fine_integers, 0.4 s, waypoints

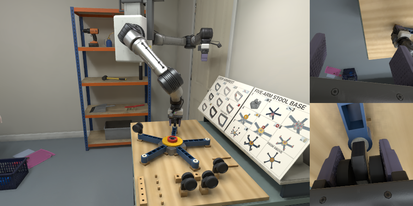R 304 -120 899, 0 0 -100, -100 -3 0, 49. L 470 130 1312, 0 0 -100, 0 -100 0, 94. Base. Camera 403 -1315 1406, -19 94 -29, 98 20 1
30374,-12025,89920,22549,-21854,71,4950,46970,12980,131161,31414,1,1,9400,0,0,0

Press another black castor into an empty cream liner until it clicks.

30386,-12016,88391,22564,-21867,68,3957,46901,12935,131110,31416,1,1,9400,-6,-4,-1
